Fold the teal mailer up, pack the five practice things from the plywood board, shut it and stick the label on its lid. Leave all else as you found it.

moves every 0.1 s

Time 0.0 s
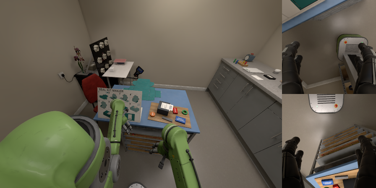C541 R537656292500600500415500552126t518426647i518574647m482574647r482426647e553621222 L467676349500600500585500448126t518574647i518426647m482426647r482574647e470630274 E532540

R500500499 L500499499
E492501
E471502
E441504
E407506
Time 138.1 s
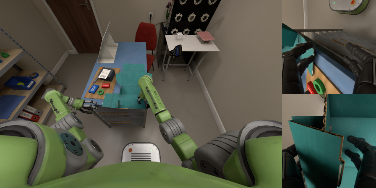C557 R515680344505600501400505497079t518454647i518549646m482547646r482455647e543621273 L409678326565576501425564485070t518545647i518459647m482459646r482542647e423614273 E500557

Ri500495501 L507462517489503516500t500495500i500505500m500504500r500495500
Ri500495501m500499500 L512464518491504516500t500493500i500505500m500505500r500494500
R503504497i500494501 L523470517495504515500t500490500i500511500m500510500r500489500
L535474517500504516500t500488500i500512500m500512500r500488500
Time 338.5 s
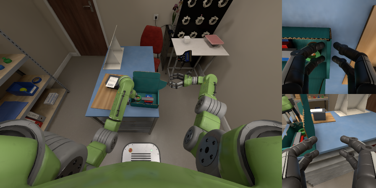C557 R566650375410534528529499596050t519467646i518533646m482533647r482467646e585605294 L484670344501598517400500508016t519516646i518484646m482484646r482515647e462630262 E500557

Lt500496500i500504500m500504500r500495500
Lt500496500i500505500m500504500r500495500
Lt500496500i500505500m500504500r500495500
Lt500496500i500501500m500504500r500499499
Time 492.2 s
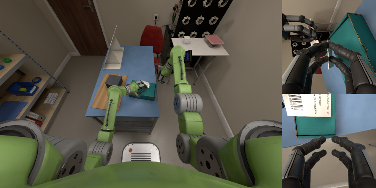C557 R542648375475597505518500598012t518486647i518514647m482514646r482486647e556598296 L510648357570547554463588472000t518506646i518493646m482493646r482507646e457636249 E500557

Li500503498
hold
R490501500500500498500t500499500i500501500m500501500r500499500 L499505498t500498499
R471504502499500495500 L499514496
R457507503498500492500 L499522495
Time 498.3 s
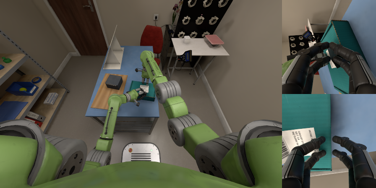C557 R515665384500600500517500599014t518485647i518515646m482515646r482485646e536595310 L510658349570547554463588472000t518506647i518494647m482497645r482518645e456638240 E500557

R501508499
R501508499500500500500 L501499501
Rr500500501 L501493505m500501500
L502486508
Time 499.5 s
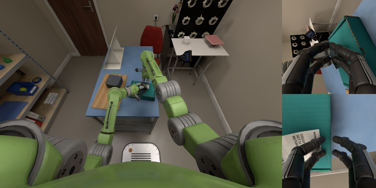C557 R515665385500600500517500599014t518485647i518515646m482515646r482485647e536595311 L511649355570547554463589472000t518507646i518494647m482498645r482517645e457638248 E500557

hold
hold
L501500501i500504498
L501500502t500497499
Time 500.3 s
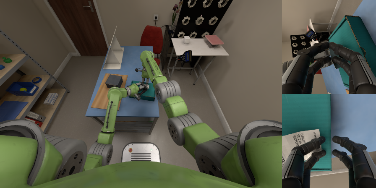C557 R515665385500600500517500599014t518485647i518515646m482515646r482485647e536595311 L511649356570546554463589472000t518507646i518494647m482498645r482517645e457638248 E500557

R501478499e501501497 Lt500505499i500496499m500493501r500500501
R500476500e500496498 Lt500511500i500488500m500486502r500501501
Rt499501499r500500499 L500500497t500512501i500486501m500485502e500501499
Rt499501499 L500505495e500505498
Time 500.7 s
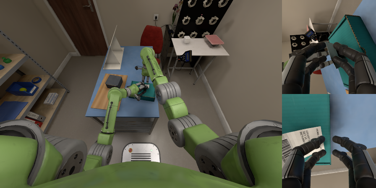C558 R515658384500600500517500599015t519485647i518515646m482515646r482485647e536596309 L511649355570547554463588471019t518518646i518483646m482485647r482518646e457637246 E500557

R500498497 L500509494i500495500
R499497493 L499511494i500499500m500498500
R498498486 L498513494t500499500r500501501
R497498482 L498514495i500501500
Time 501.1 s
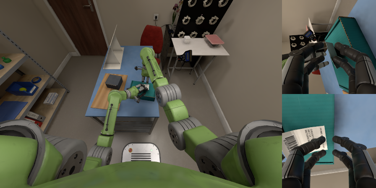C558 R514657380500600500517500599014t518485647i518515646m482515646r482485647e536597306 L510654353570547554463588472023t518519647i518480647m482482647r482518647e457638244 E500557

R498497482 L499514495
R499498489 L499512497t500499500i500501500
R500499495 L500511499i500501500
L500507501r500499500
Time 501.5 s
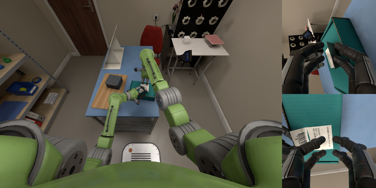C557 R514657377500600501517499599014t518485647i518515646m482515646r482485647e537599303 L510659352570546554463589472021t518518647i518482646m482482647r482517647e457639243 E500557

L500503501
Lr500502500
L501501500
Lr500504501
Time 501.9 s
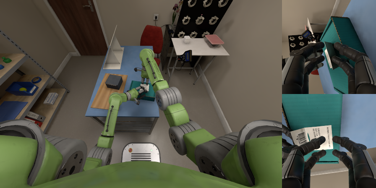C557 R514657377500600500517500599014t518485647i518515646m482515646r482485647e537599303 L510659353570547554463589472020t518518647i518482646m482482647r482515645e457639243 E500557

Lr500505501
Lr500506502
hold
Lr500506502
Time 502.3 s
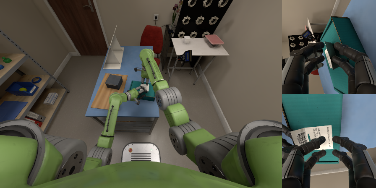C557 R514657377500600500517500599014t518485647i518515646m482515646r482485647e537599303 L510659353570547554463588472020t518518647i518482646m482482647r482518647e457639243 E500557

Lr500506502
R500500499 Lr500501500
R500500499
hold
L500499499r500499500
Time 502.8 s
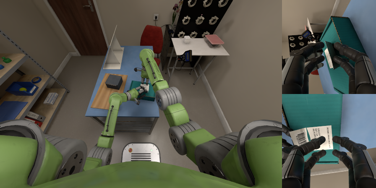C557 R514657377500600500517500599014t518485647i518515646m482515646r482485647e537599303 L510659353570547554463588472020t518518647i518482646m482482647r482519647e457639243 E500557

hold
hold
R498506494
R496513490
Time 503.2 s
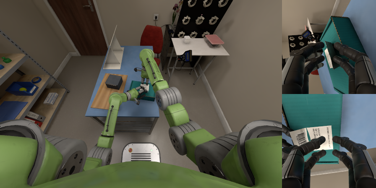C557 R513658376500600500517500599014t518485647i518515646m482515646r482485647e536599302 L510659353570547554463588472020t518518647i518482646m482482647r482519647e457639243 E500557

R496516491
R498515496
R500515499
R501516499
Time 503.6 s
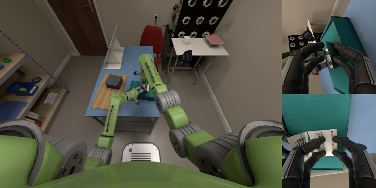C557 R512664375500600500517500599014t518485647i518515646m482515646r482485647e536603301 L510659353570547554463588472020t518518647i518482646m482482647r482518647e457639243 E500557

R500511499
Rm500501501
Ri500501501
L500500501
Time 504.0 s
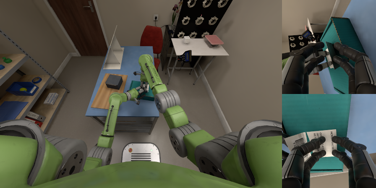C557 R512665376500600501517499599013t518485646i518514646m482514646r482485646e536603303 L510659354570546554463589472020t518518647i518482646m482482647r482518647e457640244 E500557

Rm500502502 L499500496
Ri500502502r500501501 L499499492
L498499490
Ri500503502 L498499490
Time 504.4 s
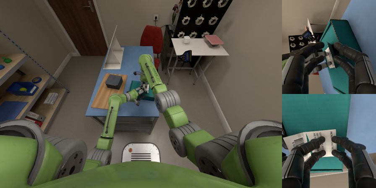C557 R512664376500600501517499599013t518485647i518513646m482514646r482484647e536603303 L509659351570547554463588472020t518518647i518482646m482482647r482518647e456639241 E500557

Rm500503502 L498499490
Rt501500500i500504502r500502500 L498499490
Rm500504502 L498499490
L498499490
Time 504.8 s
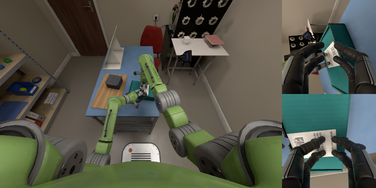C557 R512664376500600501517499599012t519485647i518513646m482513646r482484647e536603303 L508659346570547554463588472020t518518647i518482646m482482647r482518647e456639237 E500557

Ri500505502
Rm500505502r500503500 L500500498
hold
Rt499500500i500505502
Ri500506502m500505502 L500498500
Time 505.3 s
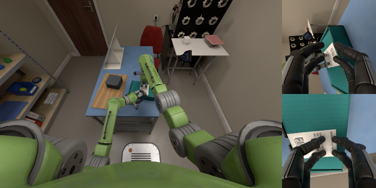C557 R512664376500600501517499599013t519485646i518514646m482514646r482485646e536603303 L508658344570546554463589472020t518518647i518482646m482482647r482518647e456639235 E500557

Rt499500501m500506503 L498488492
R500509498i500506503 L496479486500499500500
R500497498 L489484497500493500500
R500485497 L483493514500486500500
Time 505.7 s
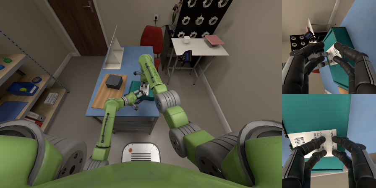C557 R512664375500600501517499599014t518485647i518516647m482516647r482487647e536603302 L506652341568546556464589470020t518518647i518482646m482482647r482518647e455637231 E500557

R499484493i500505501m500505501r500499500 L478499523500482500500
R498491488t500500499i500498498m500498498r500498500 L476499522500481500500
R499503487i500496498m500496498 L474499519500481500500
R500508493 L473499517500481500500
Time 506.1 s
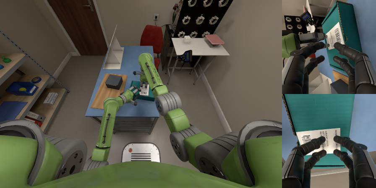C558 R512661371500600501517499599016t518485647i518517647m482517647r482486647e537602298 L496652350552547571473588462020t518518647i518482646m482482647r482518647e455637229 E500557

R501514498 L471500516501481501500
R501516500 L470500516501481501500
R500510500 L470500514500481500500
R500507498 L469500512500480500500
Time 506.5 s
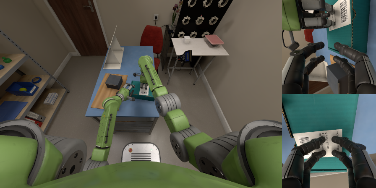C557 R512665372500600501517499599013t518485646i518514646m482514646r482485646e536604298 L483652357533547582483588456020t518518647i518482646m482482647r482518647e455637230 E500557

L467501509500480500500
R500504498 L469501507500482501500
R500494498i500502501m500502501 L480501504500488501500
R500484494 L492500502
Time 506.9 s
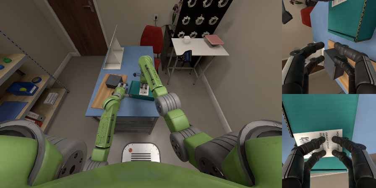C557 R512664372500600500517500599013t518485646i518515646m482515646r482485646e536604299 L471652360513547587494588453020t518518647i518482646m482482647r482518647e455636230 E500557

R498483477
R497492461
R498503466m500499500
R499509484i500499500
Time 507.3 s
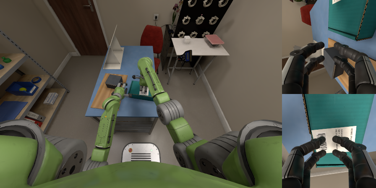C557 R511660361500600501517499599014t518485646i518515647m482515647r482485646e538605288 L471652360512547588494588454020t518518647i518482646m482482647r482518647e455636230 E500557

R500515498
R500517502
R500511501
Ri500501500m500501500
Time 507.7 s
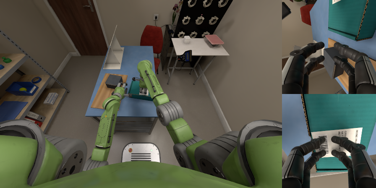C557 R511665361500600501517499599012t518485646i518513646m482513646r482485646e538607289 L471652360512547588494588453020t518518647i518482646m482482647r482518647e455636230 E500557

R501505497i500503501m500503501
hold
Rt501500501
Rm500503501
Rt501499501r500499501
